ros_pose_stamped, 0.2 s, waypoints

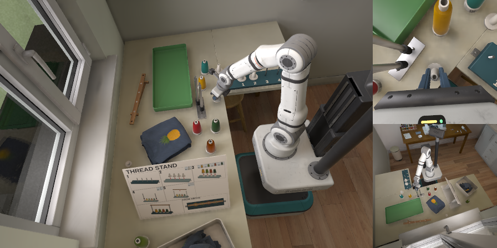R 335 -297 854, 22 -22 -95, -72 -69 0, 20. Base. Camera 440 497 1907, 6 -52 -85, -99 7 -11
pose: {position: {x: 0.3350, y: -0.2968, z: 0.8537}, orientation: {x: 0.908, y: -0.389, z: 0.146, w: 0.061}}
gripper: {position: 0.0205}
base: {forward: 0.0000, left: 0.0000, turn_left: 0.000}

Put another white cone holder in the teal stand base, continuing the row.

pose: {position: {x: 0.2895, y: -0.3034, z: 0.8796}, orientation: {x: 0.886, y: -0.436, z: 0.142, w: 0.069}}
gripper: {position: 0.0168}
base: {forward: 0.0001, left: 0.0000, turn_left: 0.000}
